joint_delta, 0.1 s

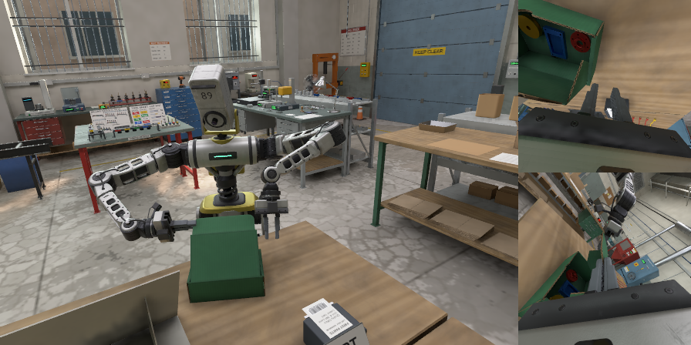R joints 69 62 -92 101 1 51 -3, 414 -102 1026, 0 100 0, 34 0 94, 2. L joints 118 46 -125 125 -111 59 87, 449 166 980, 46 -5 -88, -2 100 -7, 24. Torso joints 421. Base. Camera 1354 93 1541, -94 4 -34, 6 100 -5

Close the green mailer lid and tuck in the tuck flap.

R428512524519485490337498 L464503528321728440208500 B500500500
